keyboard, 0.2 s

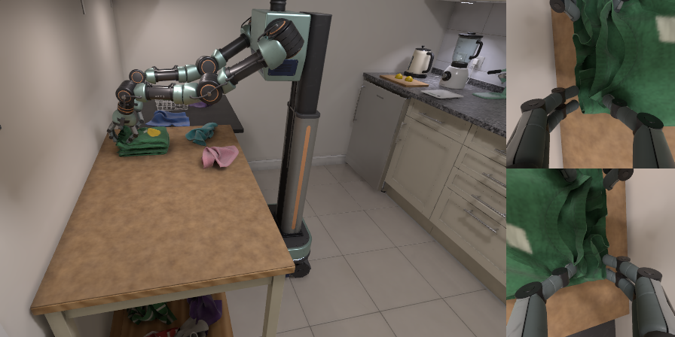R -554 556 1290, -23 93 -28, -94 -29 -20, 37, tips 0 -29 145, 12 25 146, -12 25 147. L -533 555 1162, -31 93 18, 95 29 13, 34, tips 0 26 145, 12 -25 147, -12 -25 147. Base. Camera 632, 3 50 87, 100 -5 0

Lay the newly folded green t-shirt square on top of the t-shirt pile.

R> a4 r1 s1 j2 x1 thumb 0 5 0 index 0 -2 0 middle 0 -3 0 L> a3 r2 s1 j1 thumb 0 2 0
